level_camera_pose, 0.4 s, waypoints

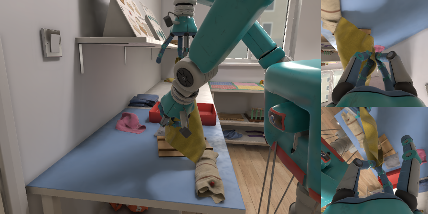R 69 29 714, -1 100 -1, -17 1 98, 0, tips 0 -5 119, 75 0 122, 0 8 121, -76 0 122. L 24 189 597, -22 71 67, -62 42 -66, 0, tips 0 7 120, 6 0 120, 0 -7 120, -8 0 121. Base. Camera 371, 0 24 97, 100 0 0
R517507428499600499483501598000t500500500i500500500m500500500r500500500 L506547399478571567438542434000t500500500i500500500m500500500r500500500 B500500500

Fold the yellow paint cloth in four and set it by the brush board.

R518510432500600500482500598000t500513491m500476482 L506542394486584553433531433000t500485489i478500483m500524480r525500481
